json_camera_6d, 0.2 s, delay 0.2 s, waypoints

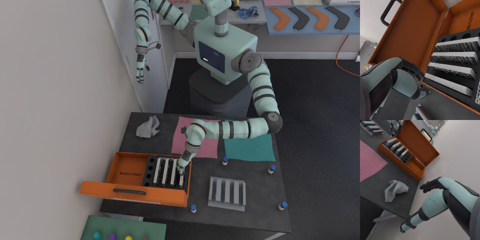R -189 -239 1109, 8 59 80, -31 78 -54, 81, tips 13 -10 103, 18 89 104, 3 90 105. L 25 212 916, 13 63 77, 59 -67 44, 28, tips 13 -19 105, 18 -60 105, 4 -60 105. Base. Camera 1010, -8 -59 -80
{"right": {"position": [-0.189, -0.239, 1.109], "rotation": [0.946, 0.210, -0.247, -0.315, 0.781, -0.540], "gripper": 0.081, "thumb": [0.013, -0.010, 0.103], "index": [0.018, 0.089, 0.104], "middle": [0.003, 0.090, 0.105]}, "left": {"position": [0.025, 0.212, 0.916], "rotation": [-0.795, -0.397, 0.459, 0.592, -0.672, 0.445], "gripper": 0.028, "thumb": [0.013, -0.019, 0.105], "index": [0.018, -0.060, 0.105], "middle": [0.004, -0.060, 0.105]}, "base": [0.000, 0.000, 0.000]}

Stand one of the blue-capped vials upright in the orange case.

{"right": {"position": [-0.188, -0.239, 1.108], "rotation": [0.946, 0.210, -0.248, -0.315, 0.781, -0.540], "gripper": 0.081, "thumb": [0.013, -0.010, 0.103], "index": [0.018, 0.089, 0.104], "middle": [0.003, 0.090, 0.105]}, "left": {"position": [0.046, 0.228, 0.903], "rotation": [-0.919, -0.233, 0.319, 0.379, -0.747, 0.547], "gripper": 0.035, "thumb": [0.013, -0.015, 0.105], "index": [0.018, -0.063, 0.105], "middle": [0.004, -0.064, 0.105]}, "base": [0.000, 0.000, 0.000]}
